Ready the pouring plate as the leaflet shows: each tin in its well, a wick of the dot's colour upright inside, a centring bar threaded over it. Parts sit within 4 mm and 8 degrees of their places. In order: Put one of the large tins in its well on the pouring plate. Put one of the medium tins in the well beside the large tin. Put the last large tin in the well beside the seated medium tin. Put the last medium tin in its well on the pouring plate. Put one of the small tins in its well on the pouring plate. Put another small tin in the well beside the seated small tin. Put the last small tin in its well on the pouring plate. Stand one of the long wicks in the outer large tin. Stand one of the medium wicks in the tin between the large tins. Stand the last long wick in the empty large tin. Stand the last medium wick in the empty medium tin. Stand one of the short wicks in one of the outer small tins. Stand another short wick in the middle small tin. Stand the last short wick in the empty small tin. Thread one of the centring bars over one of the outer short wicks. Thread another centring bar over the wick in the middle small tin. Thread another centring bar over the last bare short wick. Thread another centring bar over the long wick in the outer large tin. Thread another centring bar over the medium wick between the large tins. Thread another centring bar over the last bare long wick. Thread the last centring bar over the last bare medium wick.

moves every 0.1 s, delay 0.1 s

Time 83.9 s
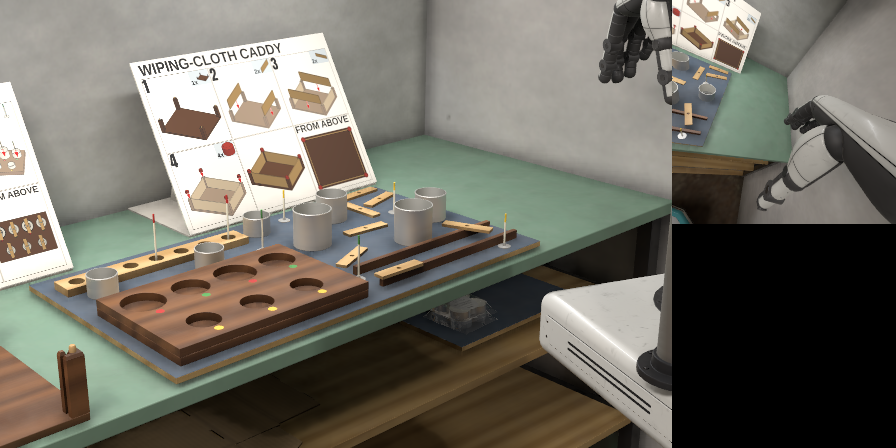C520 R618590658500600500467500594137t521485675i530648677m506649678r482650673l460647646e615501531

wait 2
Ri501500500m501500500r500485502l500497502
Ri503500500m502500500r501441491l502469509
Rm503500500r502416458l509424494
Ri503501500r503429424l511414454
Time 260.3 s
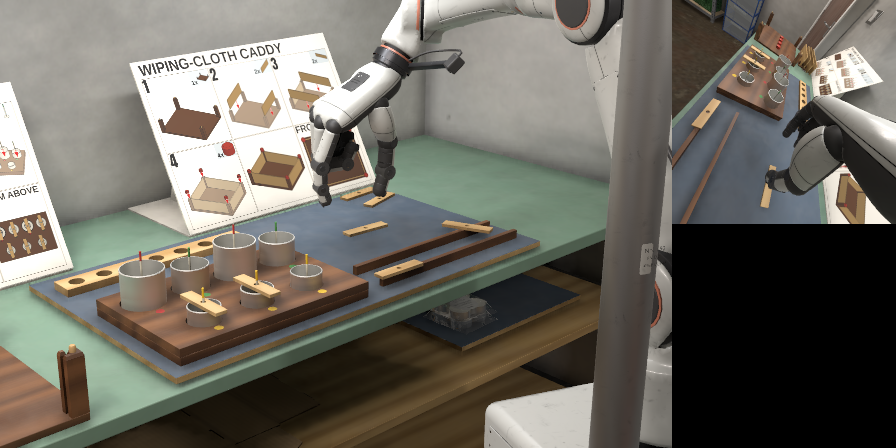C520 R507630647498600500414499449049t522518676i521614678m509562606r486557594l470556585e583548577

R512516526500492499500
R513520526500497499500
R509520516
R505515507
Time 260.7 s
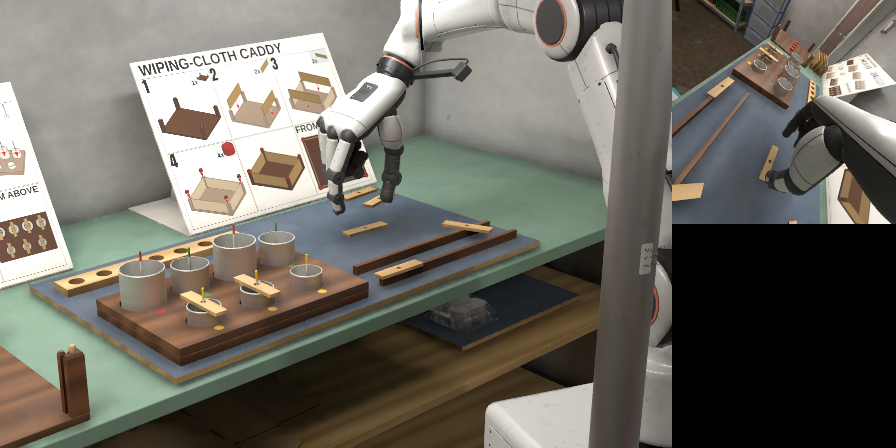C520 R512637657499600500420499439049t522518676i521614678m509562606r486557594l470556585e579555589

R501508502
R501503500
R501501499
hold
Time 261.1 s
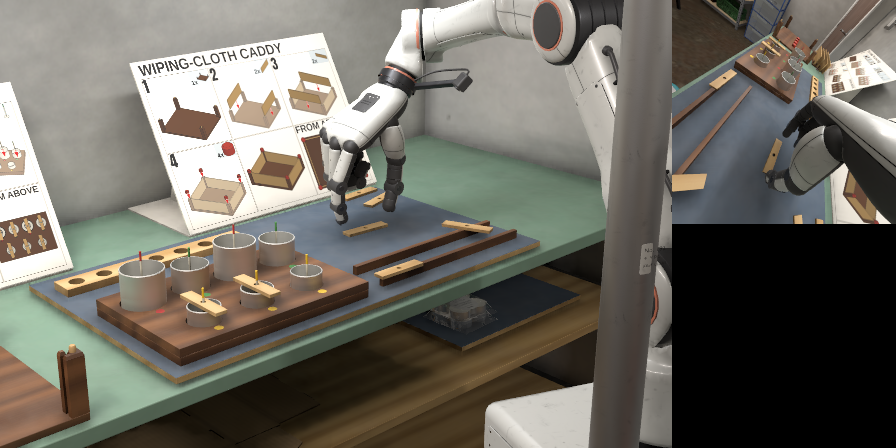C520 R513640659499600500420500439049t522518676i521614678m509562606r486557594l470556585e579556591

hold
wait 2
R500499498
hold
hold
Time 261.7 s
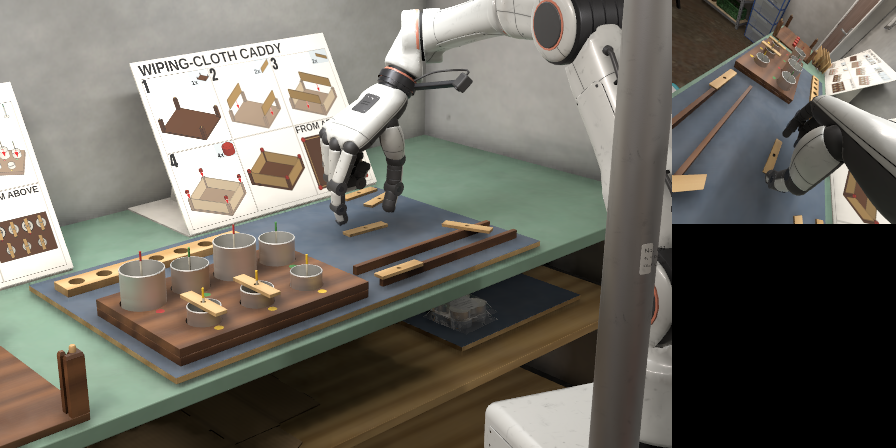C520 R512641658499600500420500440049t522518676i521614678m509562606r486557594l470556585e579556591

hold
R502503499
R502508499
R501510500
R501509500
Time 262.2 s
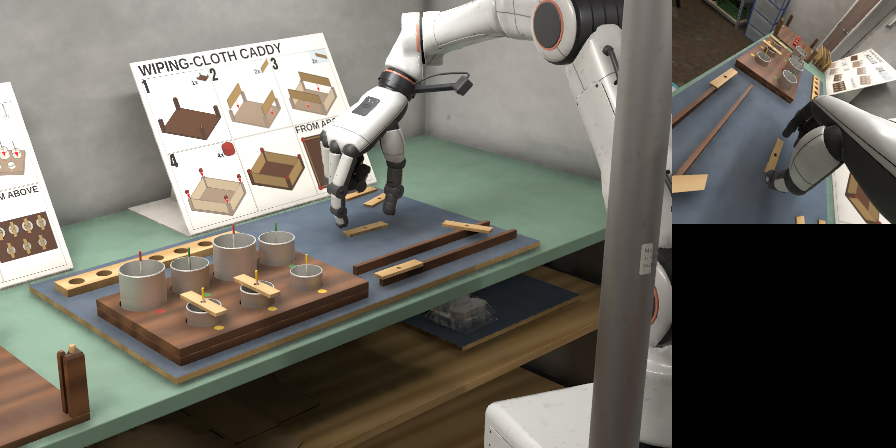C520 R513642658499600500420500440049t522518676i521614678m509562606r486557594l470556585e579556591

R501505499500500499500
hold
hold
Rt500504500i500497500
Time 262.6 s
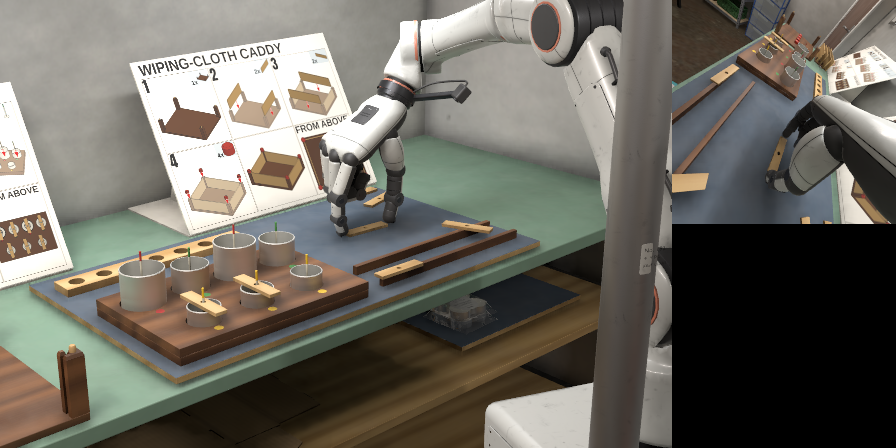C520 R513645658500600500420500440049t522518676i521614678m509562606r486557594l470556585e578557591

R501499500t500506500i500495500
Ri500495500
Rt500504500i500495500
Rt500504500i500501500
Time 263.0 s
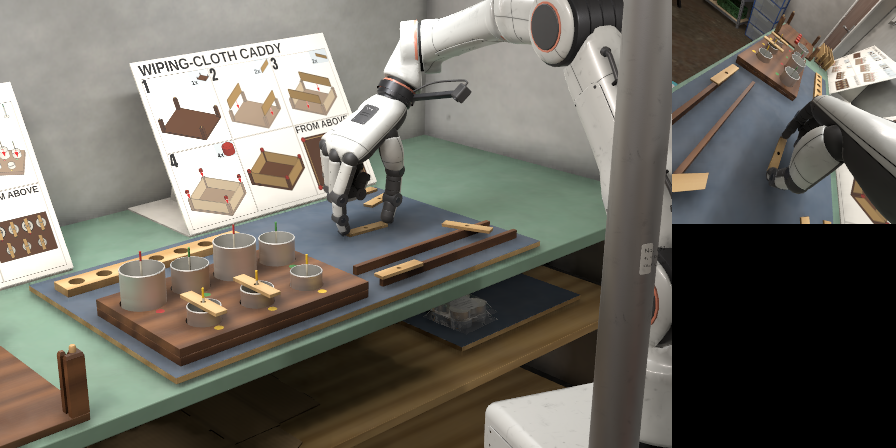C520 R513645658500600500420500440042t522523676i521610678m509562606r486557594l470556585e578557591

hold
Rt500504500
Rt500505500
hold
Rt500505500
Rt500504500
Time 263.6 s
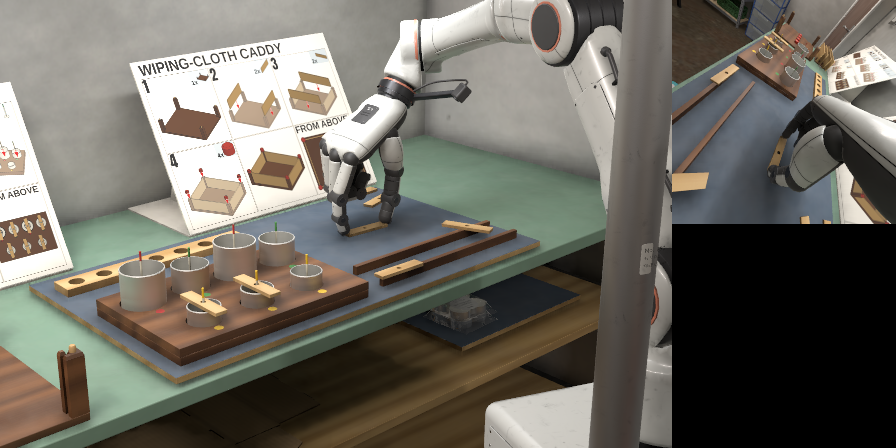C520 R513645658500600500420500440038t522528677i521612678m509562606r486557594l470556585e578557591

Rt500504500
Rt500504500
Rt500504500
Rt500504500
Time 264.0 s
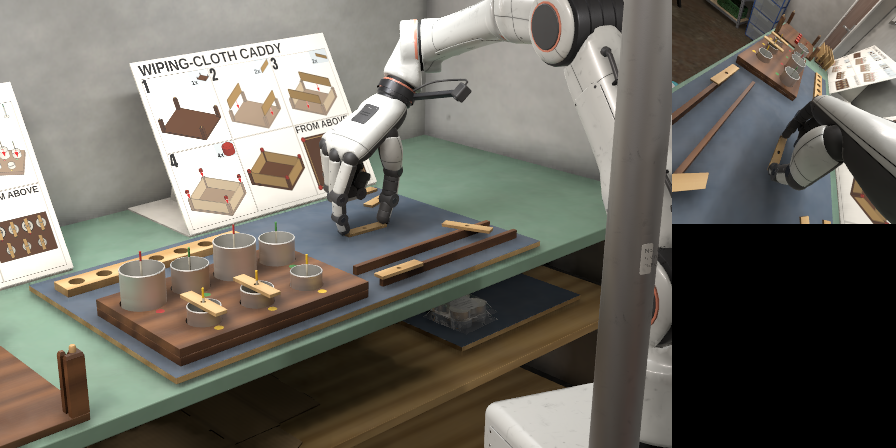C520 R513645658501600500420501440034t522531677i521612678m509562606r486557594l470556585e578557591

Rt500500499i500499500
Rt500503499i500495500m500500497r500500498l501500498
Rt500504499i500493500m500499495r500500496l501500496
Rr500500496
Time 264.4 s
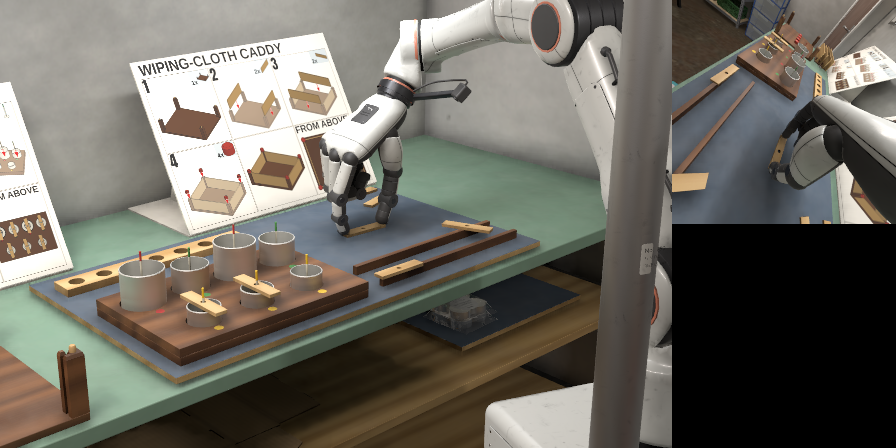C520 R513645658500600500420500440033t521533676i521611678m509562605r486557593l470556584e578557591

Rm500500495r500500496l501501496
Rm500500495r500500496l501501496
Rr500500496
Rm500500496r500501496l500501497
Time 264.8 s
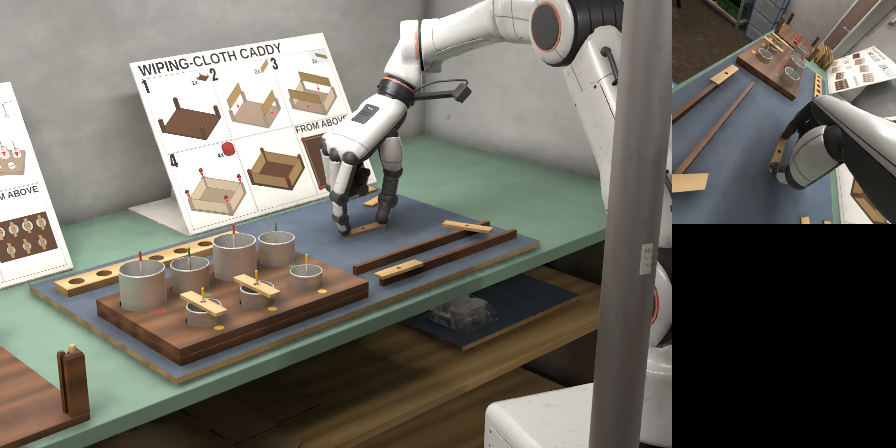C520 R513645658500600500420500440031t521533676i521609678m509562598r486557588l470557579e578557591

R501499500m500500496r500501496l500501497
R501496500
R501491498m500501497r499502498l500501498
R499483494
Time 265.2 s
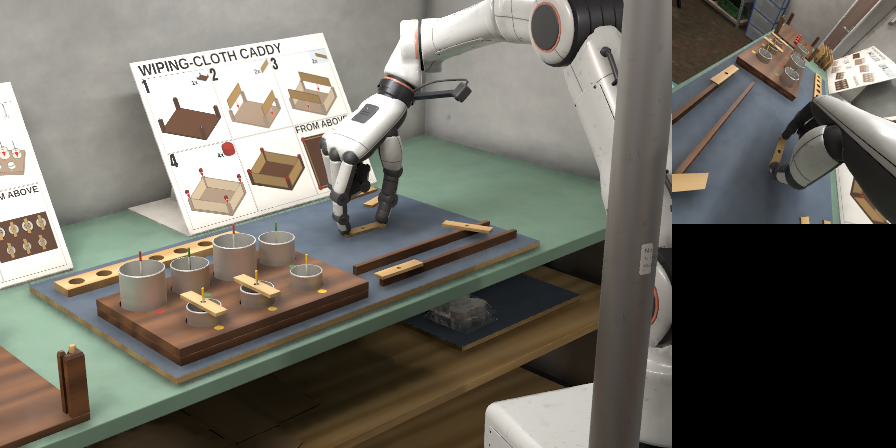C520 R513644658500600500420500440031t521533676i521609678m509561593r486558583l470558575e578557591

R497479488
R495479479500503500500
R494482474500507500500
R495487477500512500500
